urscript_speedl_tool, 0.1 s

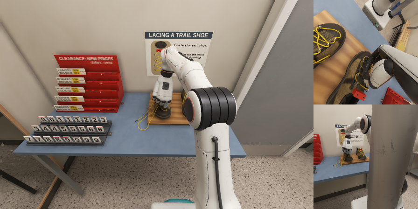R 37 498 637, -17 89 43, -6 43 -90, 0, tips 24 57 155, 26 75 156, 10 64 89, -15 61 79, -31 60 72. Base. Camera 587, 0 63 78, 100 0 0

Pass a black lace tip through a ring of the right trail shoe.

speedl(in_tool([0.038, -0.002, 0.004, 0.00, 0.00, 0.00]), a=5)
rq_move(254)
set_thumb([0.000, 0.000, 0.000])
set_index([0.000, 0.000, 0.000])
set_middle([0.000, 0.000, 0.000])
set_ring([0.000, 0.000, 0.000])
set_little([0.000, 0.000, 0.000])
set_base([0.000, 0.000, 0.00])
